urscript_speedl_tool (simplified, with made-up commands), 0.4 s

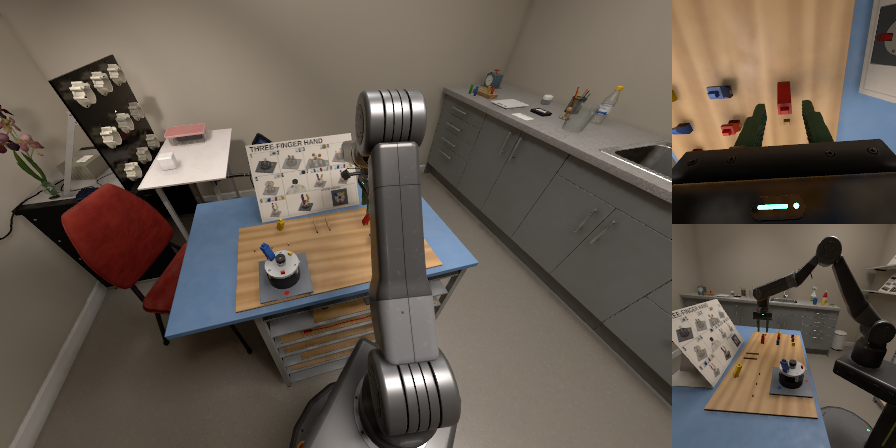R 117 576 718, 0 100 -1, -26 1 96, 42. Base. Head 31 43. Camera 675, 0 68 73, 100 0 0

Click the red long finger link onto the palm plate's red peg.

speedl(in_tool([-0.007, 0.001, 0.101, 0.00, 0.00, 0.02]), a=5)
rq_move(159)
set_base([0.000, 0.000, 0.000])
set_head([0.00, 0.00])
